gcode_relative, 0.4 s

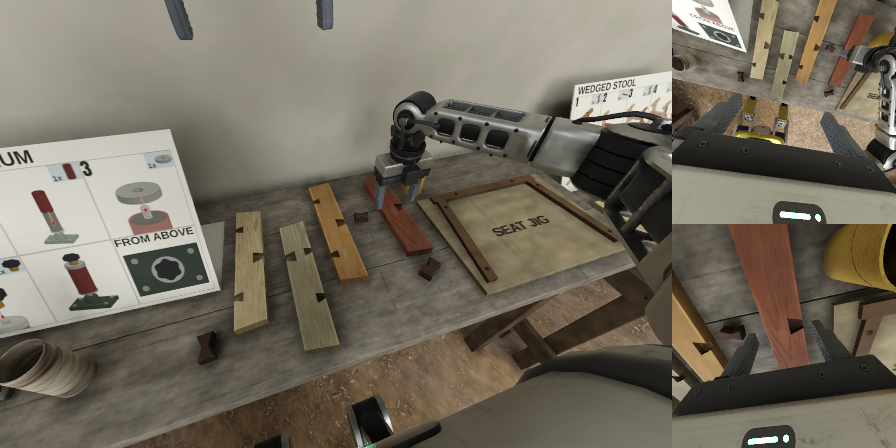R 501 -300 831, 0 0 -100, 0 -100 0, 75. L 401 -46 1202, 0 0 -100, 0 -100 0, 110. Base. Head -18 48. Camera 115 -25 1244, 64 -21 -74, -31 -95 0

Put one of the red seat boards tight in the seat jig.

T1 G91 G1 X0.0 Y0.0 Z-6.3 A0.2 B-0.1 C0.0 S75.0
